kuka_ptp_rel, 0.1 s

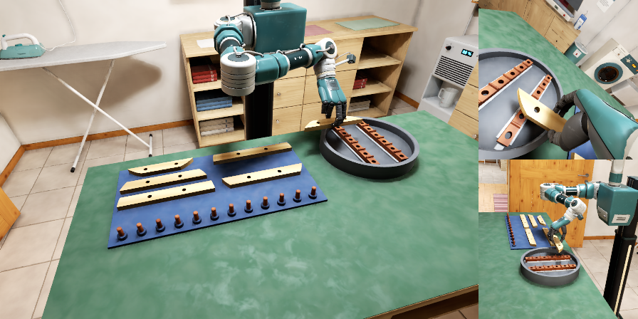R joints 86 11 -92 123 50 -103 108, 404 106 113, 0 0 -100, 100 0 0, 31, tips 15 23 124, 24 69 125, 6 69 125, -10 43 56, -22 42 51. Torso joints 657. Base. Camera 1127 -379 586, -78 17 -61, 24 97 -4

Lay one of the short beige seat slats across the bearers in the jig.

PTP_REL {A1 -1.08, A2 -3.98, A3 0.29, A4 -2.43, A5 -0.49, A6 -1.51, A7 0.83}
GRIP(16.2)
SET_torso({t1 1.4})
